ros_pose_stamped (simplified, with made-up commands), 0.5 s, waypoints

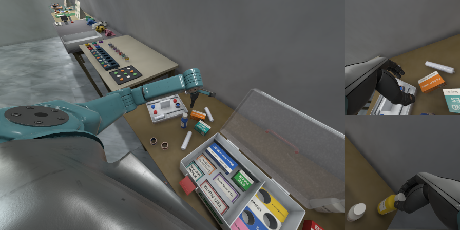R 548 -462 198, 0 0 -100, 100 -7 0, 20, tips 15 31 124, 21 66 125, 4 65 125. L 568 248 150, 0 0 -100, -90 -43 0, 61, tips 15 -8 124, 21 -85 125, 4 -85 125. Base. Camera 131 47 592, 50 39 -77, 62 -79 0
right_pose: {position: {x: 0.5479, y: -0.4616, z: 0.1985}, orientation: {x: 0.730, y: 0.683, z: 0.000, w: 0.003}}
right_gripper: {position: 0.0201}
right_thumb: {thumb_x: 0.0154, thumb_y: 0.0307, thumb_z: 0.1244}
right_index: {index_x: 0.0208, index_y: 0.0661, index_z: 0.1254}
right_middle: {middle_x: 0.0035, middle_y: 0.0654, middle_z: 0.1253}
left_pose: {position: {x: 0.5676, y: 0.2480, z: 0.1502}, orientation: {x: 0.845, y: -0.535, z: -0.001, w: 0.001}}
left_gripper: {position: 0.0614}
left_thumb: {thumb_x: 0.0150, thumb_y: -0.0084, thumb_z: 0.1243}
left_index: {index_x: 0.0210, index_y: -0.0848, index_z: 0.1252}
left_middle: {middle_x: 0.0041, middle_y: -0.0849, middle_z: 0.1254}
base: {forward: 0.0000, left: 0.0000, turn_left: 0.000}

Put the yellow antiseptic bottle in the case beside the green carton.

right_pose: {position: {x: 0.5480, y: -0.4617, z: 0.1986}, orientation: {x: 0.730, y: 0.683, z: 0.001, w: -0.001}}
right_gripper: {position: 0.0051}
right_thumb: {thumb_x: 0.0162, thumb_y: 0.0414, thumb_z: 0.1214}
right_index: {index_x: 0.0212, index_y: 0.0610, index_z: 0.1236}
right_middle: {middle_x: 0.0039, middle_y: 0.0609, middle_z: 0.1236}
left_pose: {position: {x: 0.5964, y: 0.2795, z: 0.0997}, orientation: {x: 0.853, y: -0.522, z: -0.001, w: 0.002}}
left_gripper: {position: 0.0622}
left_thumb: {thumb_x: 0.0151, thumb_y: -0.0082, thumb_z: 0.1243}
left_index: {index_x: 0.0210, index_y: -0.0849, index_z: 0.1252}
left_middle: {middle_x: 0.0042, middle_y: -0.0851, middle_z: 0.1255}
base: {forward: 0.0000, left: -0.0004, turn_left: 0.001}
